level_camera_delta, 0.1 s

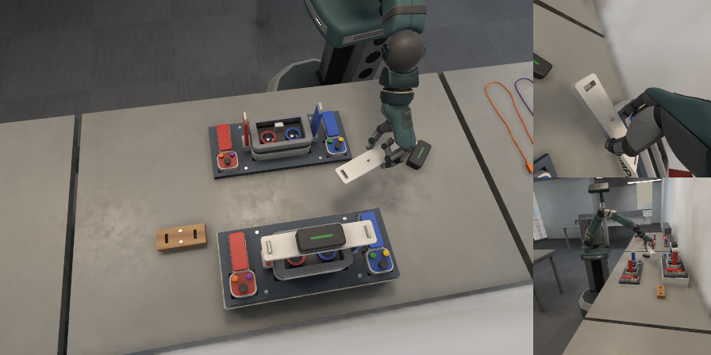R 284 677 345, -31 93 -18, 48 -1 -87, 25, tips 15 18 125, 16 71 125, 7 45 63. Base. Camera 826, 3 92 39, 100 -3 0

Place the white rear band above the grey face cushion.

R449481523500508501485t501517497i502484496m500500500
